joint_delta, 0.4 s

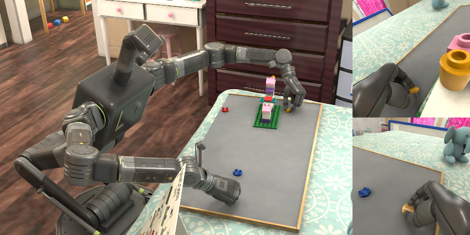R joints 129 49 -113 93 111 -32 28, 658 -138 30, -14 48 -87, 96 28 1, 6, tips 16 31 124, 16 60 125, 6 45 63, -10 42 56, -22 41 51. L joints 117 70 -92 57 127 -68 -31, 626 502 27, -10 -33 -94, -95 30 0, 3, tips 16 -33 125, 16 -58 126, 6 -43 72, -10 -40 64, -21 -39 57. Torso joints 47. Base. Camera 1181 -1218 1000, -48 73 -49, 85 52 -5

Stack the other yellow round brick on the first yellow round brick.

R499499498502498502502494t500512497i501490497m500500500r500500500l501499501 L520503507499488476510497t500484496i502513495m500500495r500500495l501500497 B500500500
